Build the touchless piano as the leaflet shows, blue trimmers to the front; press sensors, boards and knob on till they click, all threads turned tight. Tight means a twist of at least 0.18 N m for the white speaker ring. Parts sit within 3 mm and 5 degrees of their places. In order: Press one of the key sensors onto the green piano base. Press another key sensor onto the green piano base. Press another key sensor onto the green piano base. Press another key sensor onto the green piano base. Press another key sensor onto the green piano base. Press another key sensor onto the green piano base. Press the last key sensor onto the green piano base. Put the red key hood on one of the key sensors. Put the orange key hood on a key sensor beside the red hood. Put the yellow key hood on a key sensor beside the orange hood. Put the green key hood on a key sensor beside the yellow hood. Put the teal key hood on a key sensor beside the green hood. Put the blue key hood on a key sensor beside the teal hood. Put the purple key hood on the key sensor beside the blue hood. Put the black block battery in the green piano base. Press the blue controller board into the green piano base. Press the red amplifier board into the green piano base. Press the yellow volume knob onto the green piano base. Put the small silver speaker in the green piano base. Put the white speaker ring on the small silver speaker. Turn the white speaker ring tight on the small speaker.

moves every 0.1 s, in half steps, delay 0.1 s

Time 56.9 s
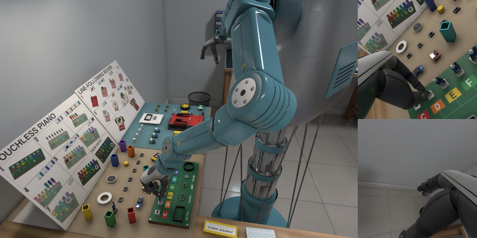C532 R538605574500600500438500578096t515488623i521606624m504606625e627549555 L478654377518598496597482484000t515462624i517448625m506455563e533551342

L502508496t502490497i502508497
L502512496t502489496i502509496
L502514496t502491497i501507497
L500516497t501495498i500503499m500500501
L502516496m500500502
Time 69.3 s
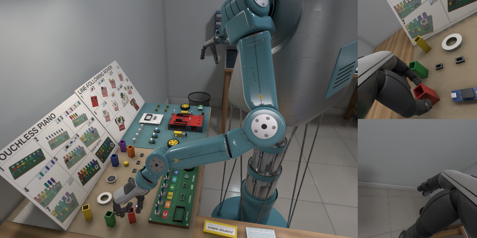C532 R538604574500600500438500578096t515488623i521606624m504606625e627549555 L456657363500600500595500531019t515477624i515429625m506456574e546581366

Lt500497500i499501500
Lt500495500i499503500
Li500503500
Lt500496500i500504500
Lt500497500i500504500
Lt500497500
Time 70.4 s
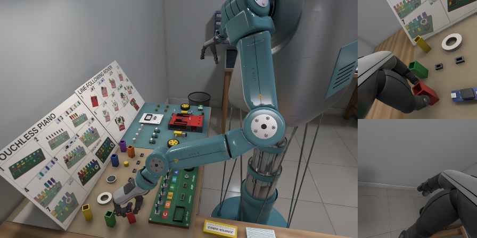C532 R538604574500600500438500578096t515488623i521606624m504606625e627549555 L456657363500600500595500531008t515469624i515436626m506457574e546581366

Lt501489497i502509497
Lt501490497m500500497
Lm500500497
Lm500500497
Lm500500497
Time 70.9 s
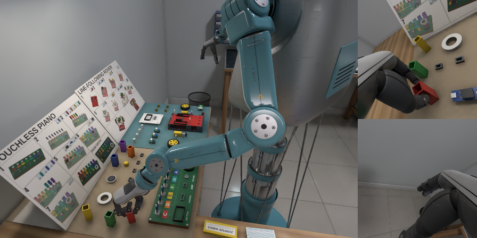C532 R538604574500600500438500578096t515488623i521606624m504606625e627549555 L456657363500600500595500531006t515468624i516436625m506456570e546581366

Lm500500497
L501498502
L504484502m500500497
L511468502499504498500
L535448506500526500500m500500497
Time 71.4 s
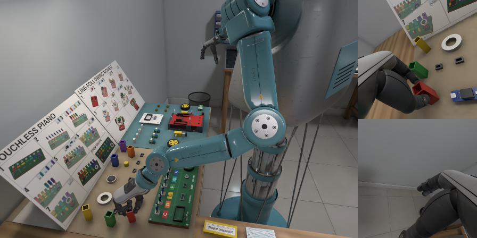C532 R538605574500600500438500578096t515488623i521606624m504606625e627549555 L456655363500600500595500531006t515468624i516436625m506456565e548580365

L563432510500548500500
L580428517502560499500e551386412
L580436520502558499500m500499499e546390431
L559470516502542499500e529434466
L533504508502522499500e516478491
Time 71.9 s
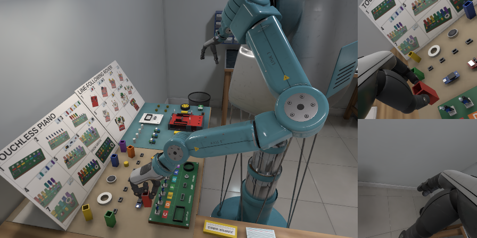C532 R538604574500600500438500578096t515488623i521606624m504606625e627549555 L473639366500600499599500489006t515468624i516436625m506456563e560557348

L512512503e506500501
L503506500
hold
hold
L503500498504500505500
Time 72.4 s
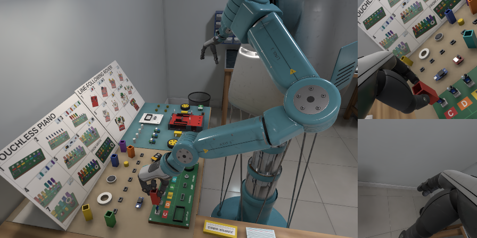C532 R538604574500600500438500578096t515488623i521606624m504606625e627550555 L476640367500600500599500483007t515468624i516436625m506455563e561557348

L506504495506498508500
L505512496
L501522502
L498530501
L500538500
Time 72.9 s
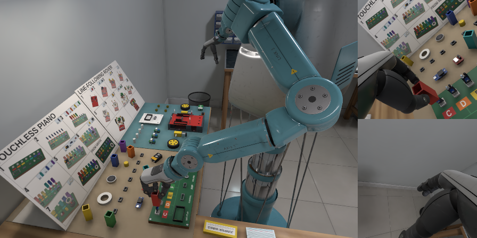C532 R538604574500600500438500578096t515488623i521606624m504606625e627550555 L477644367497600502599504484007t515468624i516436625m506455563e561559349

L500540500
L500538500
L500530500
L500522500
hold
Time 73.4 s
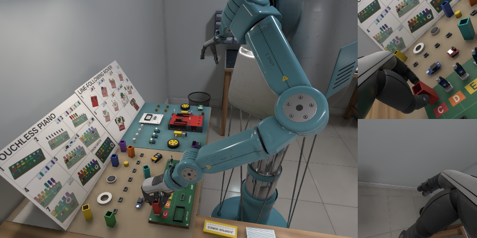C532 R538604574500600500438500578096t515488623i521606624m504606625e627550555 L477653367497600502599504484007t515468624i516436625m506455563e558563351

hold
hold
Lt501493498i500507498
L500498500t500498500i500502500
Lt500501500i500499500
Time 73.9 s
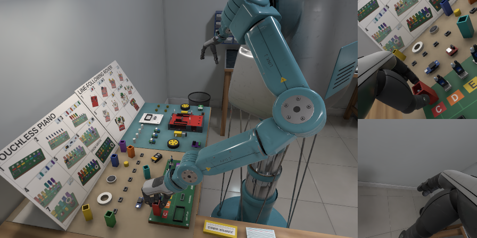C532 R538604574500600500438500578096t515488623i521606624m504606625e627550555 L477654367497600502599504484007t515468624i515436625m506455563e558563351

L502498499t500501500i501499500
L500498500t500502500i500498500
L500494500t500502500i500498500
L500480500t500506500i500496500m500500502
L500462503500498500500t500506500m500501506
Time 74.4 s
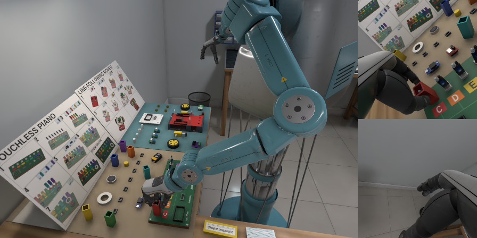C532 R538604574500600500438500578096t515488623i521606624m504606625e627550555 L477652367497600502599504484011t515471624i516433625m506455563e559562351

L490440517500492500500t500505500m500502507
L482430536500484500500i499499500m500501507
L469456566500472500500i499499500m500500506
L457494592499460498500m500500502
L449514606500454497500m500500502e473608620
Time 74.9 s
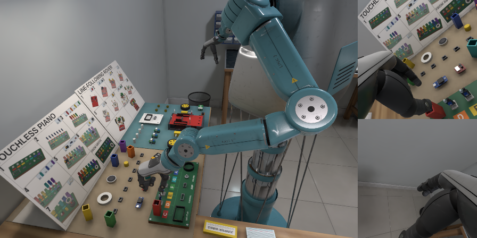C532 R538604574500600500438500578096t515488623i521606624m504606625e627550555 L472640377497600502600503499018t515477624i515430625m506457573e565576366

L447516610500454497500e446578591
L448514607499454498500e427560570
L448514607499454498500m500499501e415550564
L449514608499454498500e402540559
L449514608499454498500e390528560
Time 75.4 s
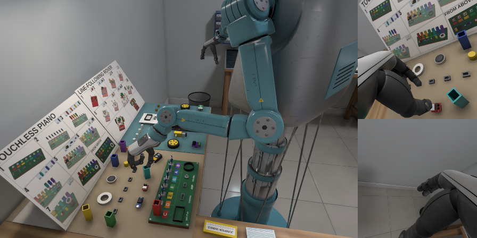C532 R538604574500600500438500578096t515488623i521606624m504606625e627549555 L459644405498600501591501541018t515477624i515429625m507457574e546592386

L449514606499454498500e382518563
L448514604500454500500e381508574
L450514597500456500500e398500594
L456512591500460497500e412490599
L467508570500470497500e434486579
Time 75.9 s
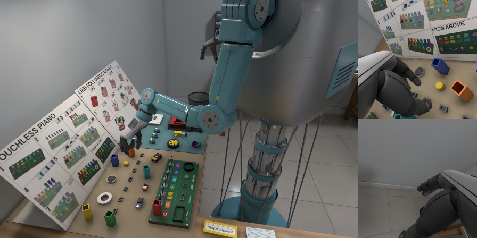C532 R538604574500600500438500578096t515488623i521606624m504606625e627549555 L445648432499600500567501574019t515477624i515429625m507456574e518593408

L480504543502482499500e462488553
L493502520503492500500
L498500507
L500500500500500500500
hold
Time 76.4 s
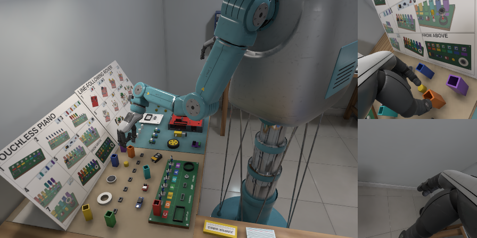C532 R538604574500600500438500578096t515488623i521606624m504606625e627549555 L442649441500600500557500582019t515477624i515429625m507456574e513592415

L500502500
L502508499500498500500
L502516499500496500500
L502528499
L502534499500498500500
L503530500
